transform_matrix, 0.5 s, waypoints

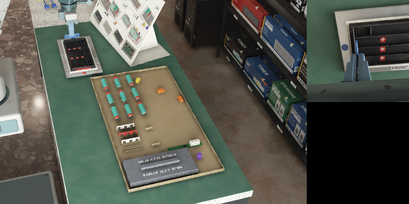R 424 371 59, 0 0 -100, -1 -100 0, 2. Base. Camera 218 -1300 1105, 25 71 -65, 95 -30 4
matrix: 1.000 -0.010 0.003 0.424 -0.010 -1.000 0.000 0.371 0.003 0.000 -1.000 0.059; gripper: 0.002
base: 0.000 0.000 0.000

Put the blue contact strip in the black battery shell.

matrix: 1.000 -0.011 0.005 0.423 -0.011 -1.000 0.005 0.373 0.005 -0.005 -1.000 0.056; gripper: 0.000
